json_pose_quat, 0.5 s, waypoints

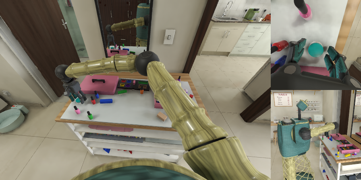R 703 335 43, 0 -1 -100, 38 92 -1, 70. Base. Head -7 43. Camera 133 -10 618, 73 -9 -68, -12 -99 0
{"arm": {"position": [0.703, 0.335, 0.043], "rotation": [0.000, 0.195, 0.981, -0.003], "gripper": 0.070}, "base": [0.000, 0.000, 0.000], "head": [-0.119, 0.745]}

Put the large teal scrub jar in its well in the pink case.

{"arm": {"rotation": [0.001, 0.201, 0.980, 0.000], "gripper": 0.037}}
